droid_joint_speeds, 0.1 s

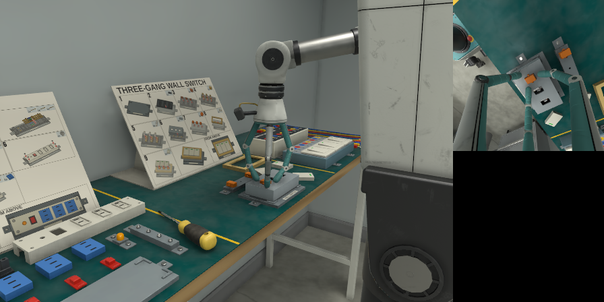R joints 40 80 -55 111 -104 78 -89, 385 -378 52, 0 0 -100, 49 -87 0, 39, tips 0 -24 199, 26 15 199, -20 11 199. Torso joints 397. Base. Camera -28 354 359, 57 -77 -27, -80 -59 1

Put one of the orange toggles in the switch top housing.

[0.00, 0.00, 0.00, 0.00, 0.00, 0.00, 0.00, 0.75, 0.000, 0.000, 0.000, 0.000, 0.000, 0.000, 0.000, 0.000, 0.000, 0.000, 0.000, 0.000, 0.00]
